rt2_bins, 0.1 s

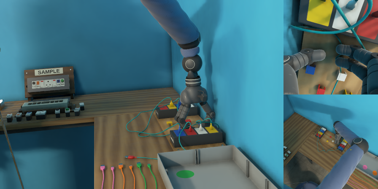R 880 -143 24, 1 -6 -100, -100 -7 0, 20, tips 0 -22 159, 15 20 160, -15 21 160. Base. Camera 340 -1481 537, 23 94 -24, 97 -25 -6

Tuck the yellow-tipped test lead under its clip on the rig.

0 128 128 128 128 128 128 217 128 128 128 128 128 128 128 128 128 128 128 128
